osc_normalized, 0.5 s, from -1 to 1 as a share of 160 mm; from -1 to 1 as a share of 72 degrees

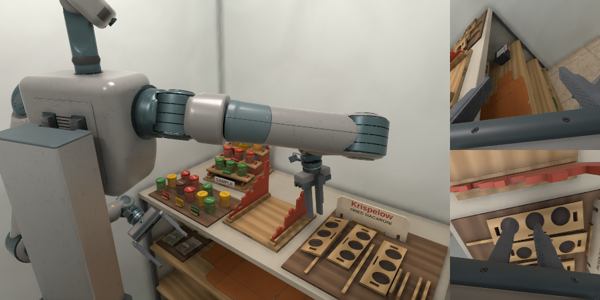R 434 -557 994, -6 -15 -99, 77 -64 5, 34. L 209 -79 869, -15 -89 -44, -78 38 -50, 128. Base. Camera -537 -611 1629, 85 35 -38, 37 -93 -2

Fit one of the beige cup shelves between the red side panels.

[-0.084, -0.072, -0.158, -0.009, 0.040, 0.191, 0.47, 0.000, 0.000, 0.000, 0.000, 0.000, 0.000, -1.00, 0.000, 0.000, 0.000]
